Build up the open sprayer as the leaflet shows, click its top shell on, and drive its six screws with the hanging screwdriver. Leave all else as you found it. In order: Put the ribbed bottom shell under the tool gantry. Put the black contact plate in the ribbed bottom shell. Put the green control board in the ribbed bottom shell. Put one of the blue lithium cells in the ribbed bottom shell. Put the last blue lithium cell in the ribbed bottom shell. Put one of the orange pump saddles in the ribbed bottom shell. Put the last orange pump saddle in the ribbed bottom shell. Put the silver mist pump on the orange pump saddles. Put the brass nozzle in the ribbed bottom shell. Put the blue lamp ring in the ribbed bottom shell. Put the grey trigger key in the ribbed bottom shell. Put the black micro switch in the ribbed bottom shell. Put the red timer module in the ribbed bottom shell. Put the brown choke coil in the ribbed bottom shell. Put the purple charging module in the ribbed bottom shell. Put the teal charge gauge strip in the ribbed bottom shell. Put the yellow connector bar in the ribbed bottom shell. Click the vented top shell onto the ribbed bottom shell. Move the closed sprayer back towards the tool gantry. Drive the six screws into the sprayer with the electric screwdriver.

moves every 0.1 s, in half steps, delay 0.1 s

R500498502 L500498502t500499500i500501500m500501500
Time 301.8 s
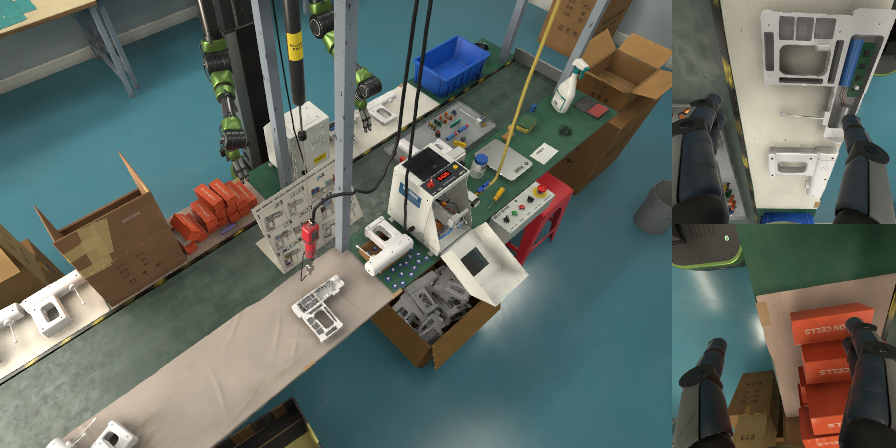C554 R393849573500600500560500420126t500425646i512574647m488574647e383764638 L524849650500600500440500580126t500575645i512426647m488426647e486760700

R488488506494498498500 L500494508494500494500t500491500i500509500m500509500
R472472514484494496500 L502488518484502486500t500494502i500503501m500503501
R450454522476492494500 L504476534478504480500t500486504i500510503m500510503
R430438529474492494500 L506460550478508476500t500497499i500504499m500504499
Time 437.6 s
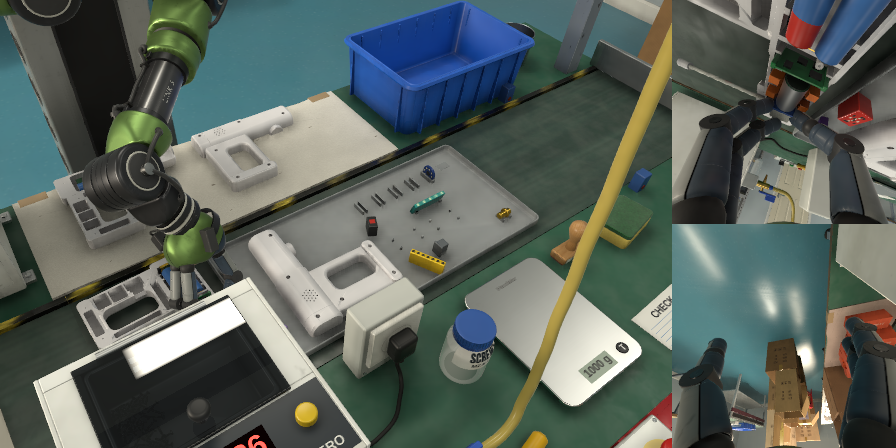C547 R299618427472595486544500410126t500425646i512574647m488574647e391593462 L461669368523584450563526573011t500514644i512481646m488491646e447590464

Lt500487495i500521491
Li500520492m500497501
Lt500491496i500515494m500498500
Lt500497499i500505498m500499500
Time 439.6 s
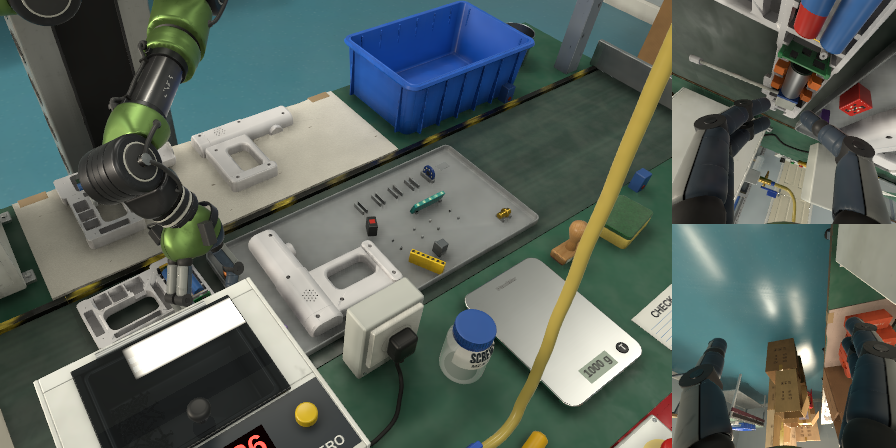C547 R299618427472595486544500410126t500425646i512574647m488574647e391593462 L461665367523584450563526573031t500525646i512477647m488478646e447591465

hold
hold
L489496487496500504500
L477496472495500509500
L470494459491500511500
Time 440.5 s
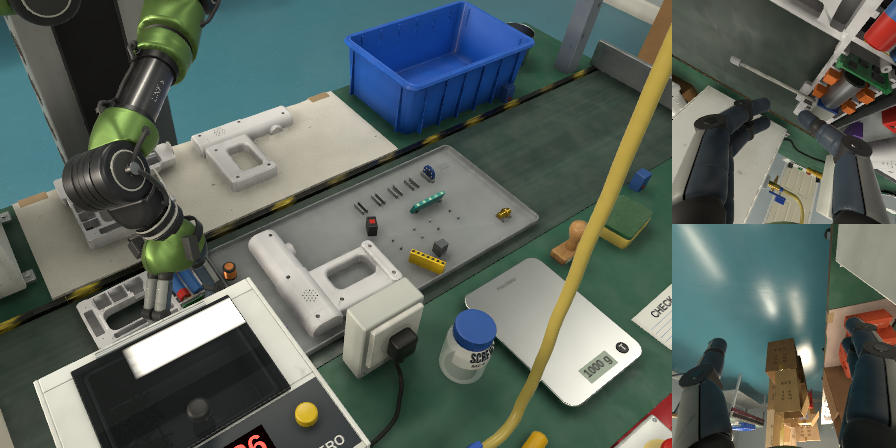C547 R299618427472595486544500410126t500425646i512574647m488574647e392593462 L454665358516582445561536571030t500524646i512477647m488478646e446588459

L472510463489500513500
L481520474
L489524487494502505500
L496518496
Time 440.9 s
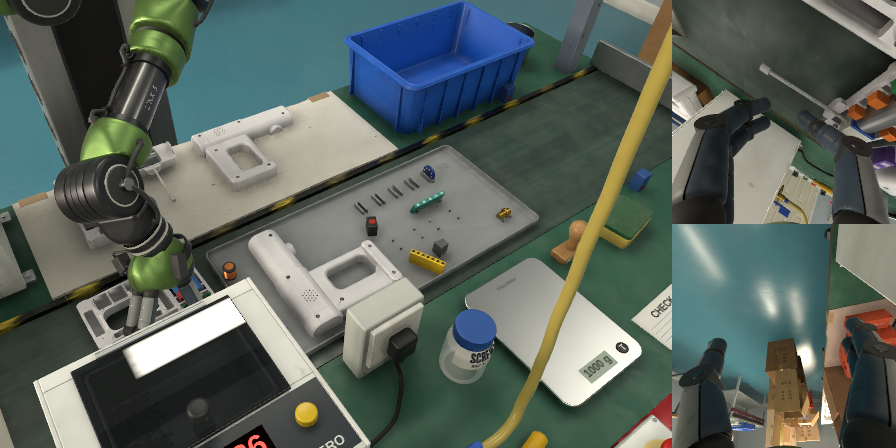C547 R299618427472595486544500410126t500425646i512574647m488574647e392593462 L449667352511580440558544569029t500523645i512477647m488478646e445584453

hold
hold
hold
hold
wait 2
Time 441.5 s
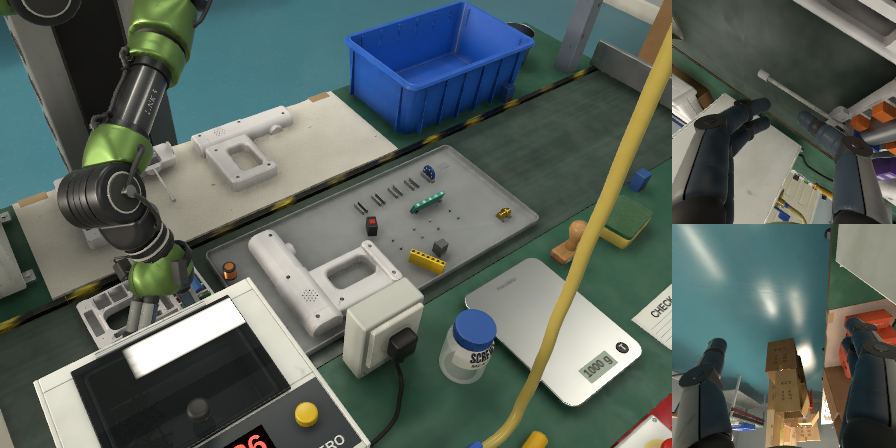C547 R299618427472595486544500410126t500425646i512574647m488574647e391593462 L449669351509579440558545568029t500523645i512477647m488478646e445583452

L498500504
L497502506
L495504509
hold
L497502506
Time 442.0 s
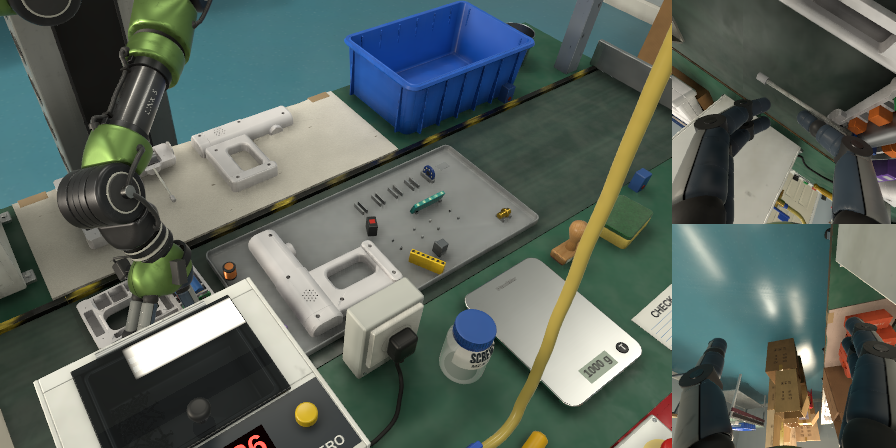C547 R299618427472595486544500410126t500425646i512574647m488574647e391593462 L448669352509579440558545568029t500523645i512477647m488478646e445583452

hold
Lt500501501
L500496504
L500482502
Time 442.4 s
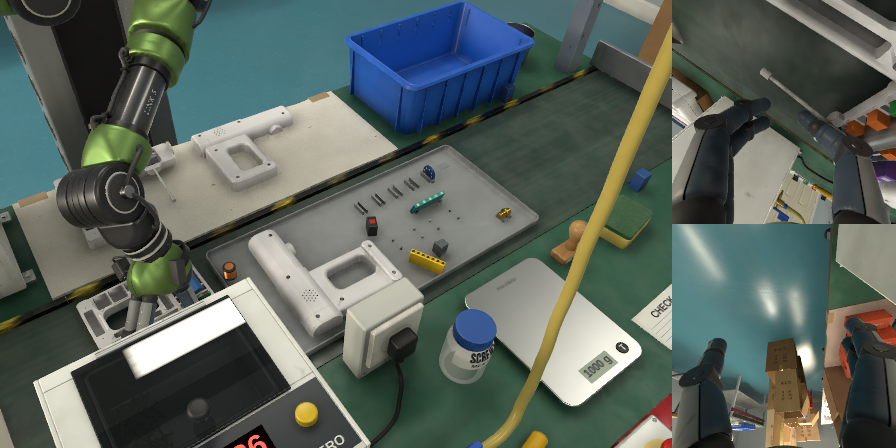C547 R299618427472595486544500410126t500425646i512574647m488574647e391593462 L448670352509579440558545568029t500524645i512477647m488478646e444583453

L502466502
L504456498
L504458500
L502472500
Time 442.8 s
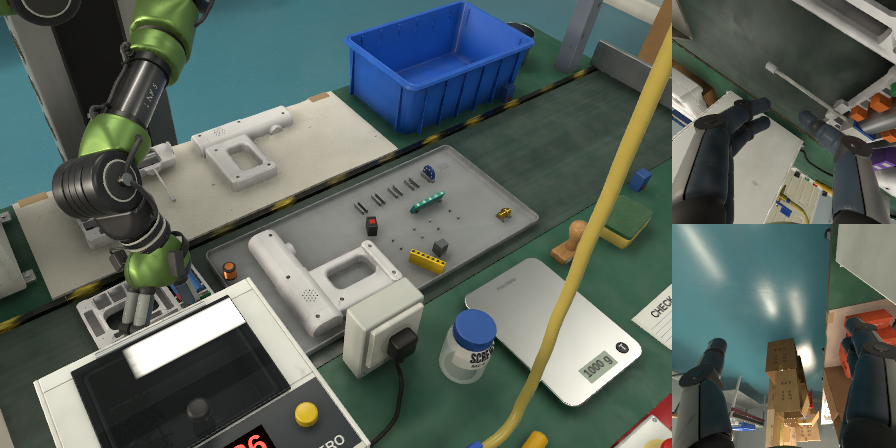C547 R299618427472595486544500410126t500425646i512574647m488574647e391593462 L448664352509579440558545568030t500524646i512477647m488478646e445585455

hold
L500494500
hold
hold
L522494516501488510500t500496499i500502500m500501500
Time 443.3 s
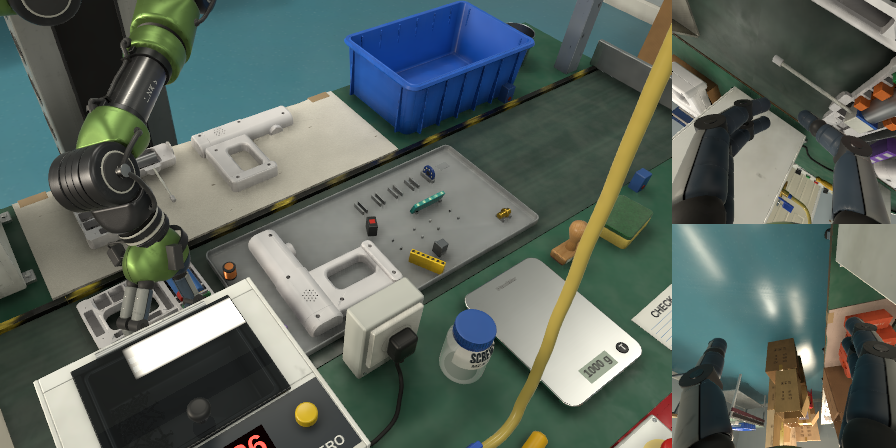C547 R299618427472595486544500410126t500425646i512574647m488574647e391593462 L448662352509579440558545568030t500524646i512477647m488478646e445586456

L545492529502476518500t500490497i500507498m500506498
L571492545503462528500t500496499i500503500m500502500
L582496552504454534500t500490497i500508498m500508498
L584498552504448538500t500499500i500501500m500500501
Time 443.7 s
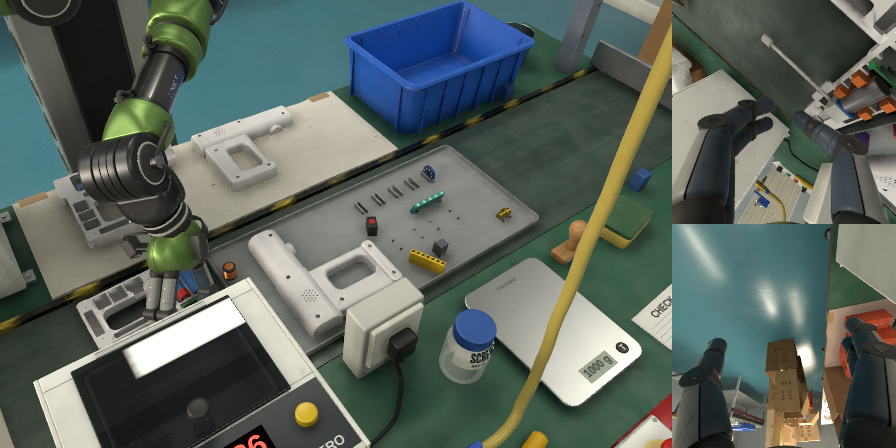C547 R299618427473595486544500410126t500425646i512574647m488574647e391593462 L458661358509582443537550578018t500517644i512482646m488482646e451589461

L582500550504448538500t500504502i500499501m500499501
L577500548504446538500
L573500547504446536500
L571500545504444534500i500499500
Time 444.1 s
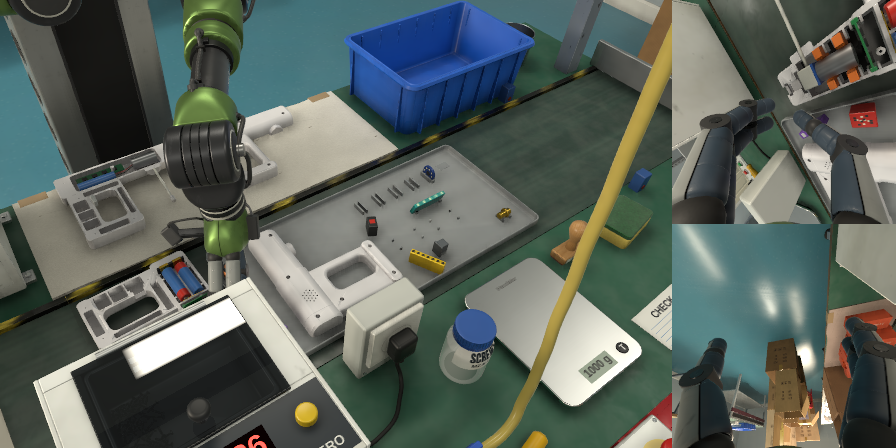C547 R299618427472595486544500410126t500425646i512574647m488574647e391593462 L472661366508585448498552585022t500520646i512482647m488481646e458591465

L569500543504444534500
L567500541505444534500
L564500540505444534500
L562500538505444532500
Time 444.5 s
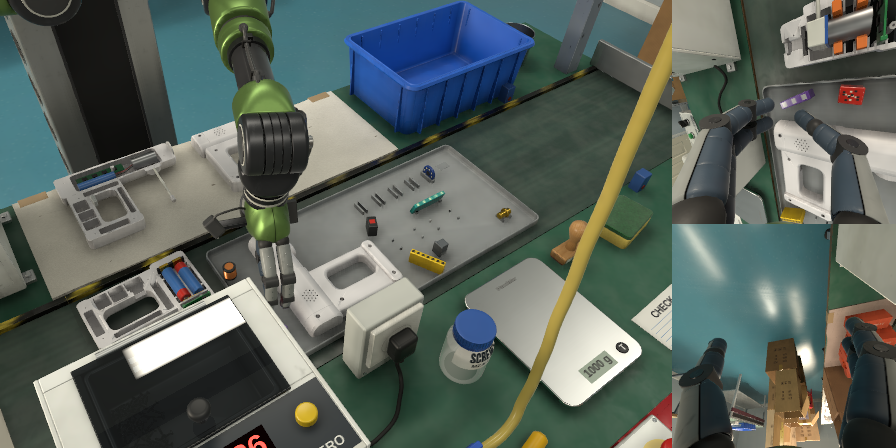C547 R299618427472595486544500410126t500425646i512574647m488574647e391593462 L483662372507588453463547581022t500520646i512481647m488481647e462591467

L562500538505444530500
L560500538505444530500
L560500538505442530500
L558500538505442528500
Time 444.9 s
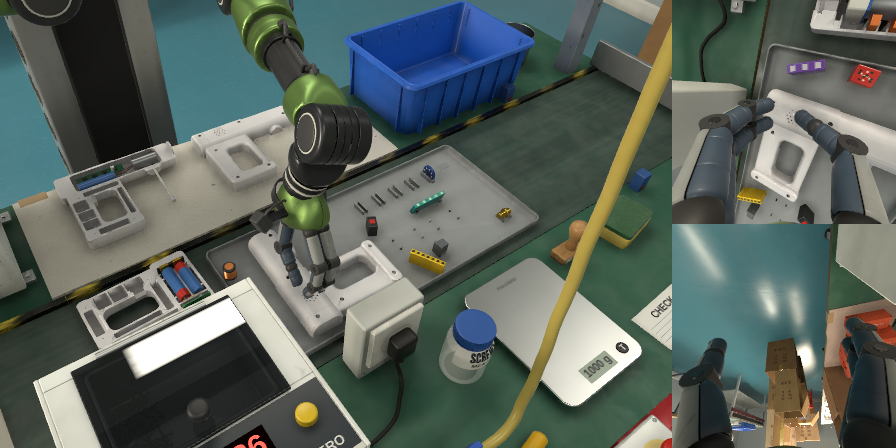C547 R299618427472595486544500410126t500425646i512574647m488574647e391593462 L495662380506591459427532560022t500520646i512481647m488481647e469591470

L558500536507440527500
L556500536507440525500
L558500536507440525500
L556500536504440524500
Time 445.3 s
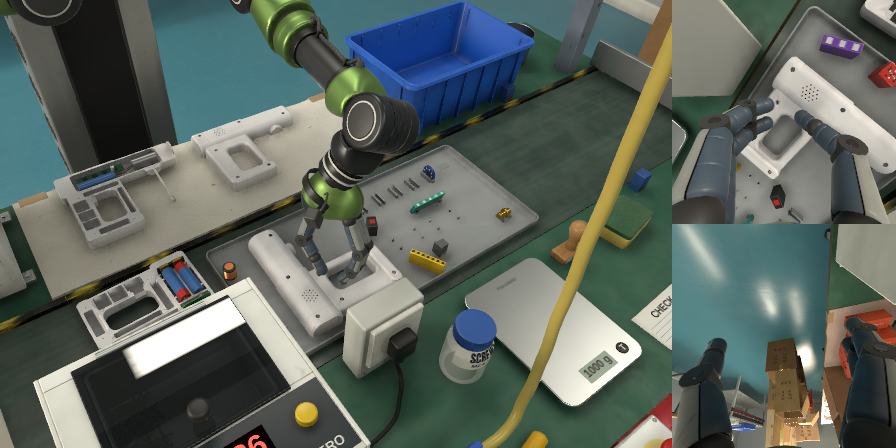C547 R299618427472595486544500410126t500425646i512574647m488574647e391593462 L504662385505593464408518534022t500520646i512481647m488481647e473591471

L556500536506440523500
L556500534506440521500
L556498534506440521500
L556500534506438519500
